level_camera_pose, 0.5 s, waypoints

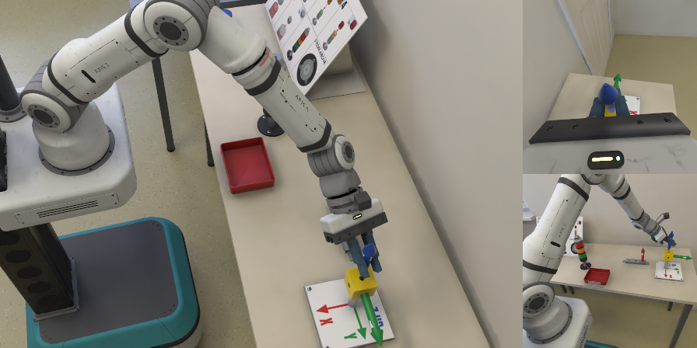R 219 990 506, 35 64 -69, -90 1 -45, 16. Camera 1184, 1 81 59, 100 -2 0
R555747376535564431410501455016

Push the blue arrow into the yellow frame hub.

R555751375535565433410502455000
